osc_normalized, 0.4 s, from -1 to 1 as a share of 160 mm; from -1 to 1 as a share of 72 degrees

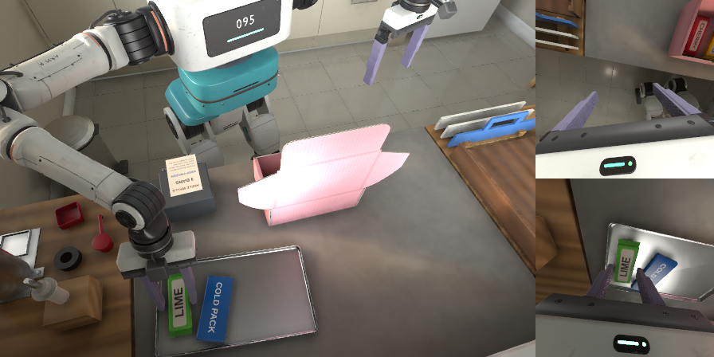R 529 -408 799, 32 -12 -94, 36 93 0, 54. L 354 308 966, 0 0 -100, 0 -100 0, 128. Base. Camera 752 -345 1473, -46 32 -83, 55 83 2

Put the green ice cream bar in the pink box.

[-0.002, -0.001, -0.113, 0.000, 0.002, -0.001, 0.15, 0.000, 0.000, 0.000, 0.000, 0.000, 0.000, -1.00, 0.000, 0.000, 0.000]
